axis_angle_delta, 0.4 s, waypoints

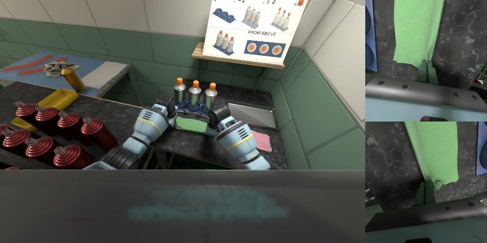R 483 -143 36, 19 5 -98, 95 -28 16, 2. L 538 48 36, 12 -14 -98, -95 28 -16, 3. Base. Camera 86 0 637, 63 0 -78, 0 -100 0

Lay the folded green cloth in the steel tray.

right position: 2.9 -2.3 12.6; rotation: -0.30 -0.95 0.02 22.9; gripper: 0.4
left position: 3.0 -2.4 12.5; rotation: -0.28 -0.96 0.02 22.8; gripper: 0.5
base: 0.0 0.0 0.0
